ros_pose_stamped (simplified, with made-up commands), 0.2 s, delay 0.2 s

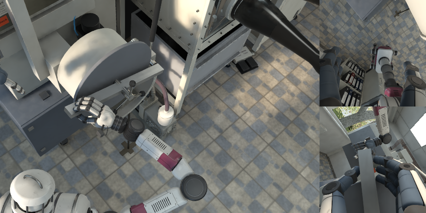R 456 -79 1464, 22 95 24, 25 -29 92, 30, tips 0 -34 146, 23 10 143, 0 14 144, -23 12 143. L 537 242 1406, 0 0 -100, 0 -100 0, 126, tips 0 76 145, 23 -74 147, 0 -74 147, -23 -74 147. Camera -144 -319 2659, 47 -6 -88, 5 -100 9
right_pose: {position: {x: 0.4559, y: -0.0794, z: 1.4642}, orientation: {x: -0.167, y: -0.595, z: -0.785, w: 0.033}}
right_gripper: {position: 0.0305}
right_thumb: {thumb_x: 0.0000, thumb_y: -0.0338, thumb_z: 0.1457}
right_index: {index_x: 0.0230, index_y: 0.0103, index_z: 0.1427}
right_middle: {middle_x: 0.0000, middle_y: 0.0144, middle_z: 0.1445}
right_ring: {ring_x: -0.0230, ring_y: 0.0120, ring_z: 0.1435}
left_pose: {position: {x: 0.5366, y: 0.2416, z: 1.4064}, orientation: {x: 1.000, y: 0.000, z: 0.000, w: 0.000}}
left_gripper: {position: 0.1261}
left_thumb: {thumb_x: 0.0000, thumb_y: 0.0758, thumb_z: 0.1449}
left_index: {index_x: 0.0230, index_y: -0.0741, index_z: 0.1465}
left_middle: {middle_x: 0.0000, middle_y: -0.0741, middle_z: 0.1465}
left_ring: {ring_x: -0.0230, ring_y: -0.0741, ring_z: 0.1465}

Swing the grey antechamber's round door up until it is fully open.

right_pose: {position: {x: 0.4909, y: -0.1136, z: 1.5661}, orientation: {x: -0.226, y: -0.519, z: -0.820, w: 0.083}}
right_gripper: {position: 0.0151}
right_thumb: {thumb_x: 0.0000, thumb_y: 0.0022, thumb_z: 0.1334}
right_index: {index_x: 0.0230, index_y: 0.0081, index_z: 0.1421}
right_middle: {middle_x: 0.0000, middle_y: 0.0095, middle_z: 0.1426}
right_ring: {ring_x: -0.0230, ring_y: 0.0094, ring_z: 0.1423}
left_pose: {position: {x: 0.5369, y: 0.2413, z: 1.4063}, orientation: {x: 1.000, y: 0.000, z: 0.000, w: 0.000}}
